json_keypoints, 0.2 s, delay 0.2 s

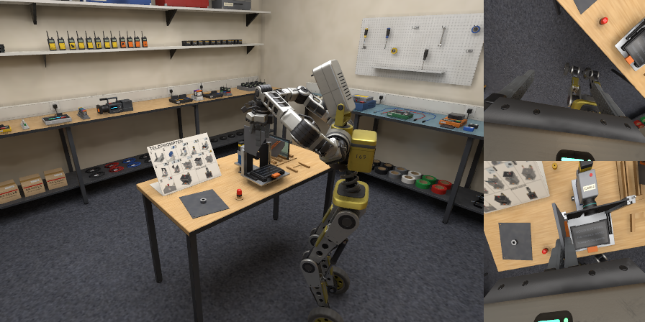R 531 -42 354, 30 -16 -94, -46 -89 0, 5. L 350 300 437, 0 0 -100, 0 -100 0, 110. Base. Camera -51 1502 874, 36 -85 -39, -92 -38 -1
{"right": {"points": [494.9, -23.1, 466.5, 536.7, -31.3, 353.7, 525.3, -53.2, 353.8]}, "left": {"points": [349.8, 300.4, 557.1, 349.8, 235.4, 437.1, 349.8, 365.4, 437.1]}, "base": [0.0, 0.0, 0.000]}

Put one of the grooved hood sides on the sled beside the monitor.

{"right": {"points": [494.3, -23.2, 421.9, 535.0, -33.4, 309.1, 525.8, -51.2, 309.1]}, "left": {"points": [349.7, 300.4, 557.0, 349.7, 235.4, 437.1, 349.7, 365.4, 437.0]}, "base": [-0.1, -0.1, 0.000]}
